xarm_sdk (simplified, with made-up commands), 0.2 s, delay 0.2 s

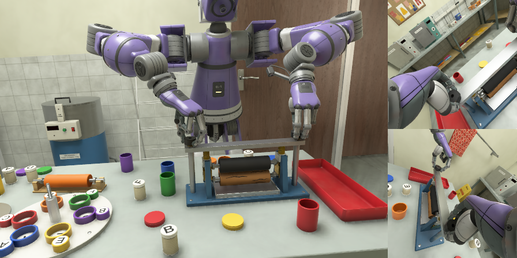R 533 -151 973, 0 -1 -100, 59 81 -1, 25, tips 15 26 124, 24 66 125, 5 67 125, -10 42 56. L 534 144 973, -1 -1 -100, -98 19 0, 25, tips 15 -27 124, 24 -67 125, 6 -66 125, -10 -43 55. Base. Camera 1190 -167 1190, -96 4 -28, 6 100 -5
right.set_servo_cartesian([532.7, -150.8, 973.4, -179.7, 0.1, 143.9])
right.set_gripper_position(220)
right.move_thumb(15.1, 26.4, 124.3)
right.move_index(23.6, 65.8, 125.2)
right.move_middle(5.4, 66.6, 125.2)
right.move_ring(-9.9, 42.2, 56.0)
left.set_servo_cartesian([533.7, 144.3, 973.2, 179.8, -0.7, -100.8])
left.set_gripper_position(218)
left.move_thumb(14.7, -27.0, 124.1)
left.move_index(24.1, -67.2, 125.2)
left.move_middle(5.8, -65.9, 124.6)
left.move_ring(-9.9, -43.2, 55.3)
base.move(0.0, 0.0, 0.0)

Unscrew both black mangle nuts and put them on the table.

right.set_servo_cartesian([533.6, -151.3, 973.4, -179.6, 0.0, 183.2])
right.set_gripper_position(86)
right.move_thumb(14.2, 43.2, 119.8)
right.move_index(22.5, 58.5, 123.3)
right.move_middle(5.5, 57.3, 121.7)
right.move_ring(-9.9, 42.2, 55.9)
left.set_servo_cartesian([534.1, 141.8, 974.1, 179.8, -0.5, -61.4])
left.set_gripper_position(86)
left.move_thumb(20.2, -44.9, 119.1)
left.move_index(22.8, -58.4, 122.9)
left.move_middle(6.3, -59.6, 122.2)
left.move_ring(-9.9, -43.3, 55.2)
base.move(0.0, -0.1, 0.0)
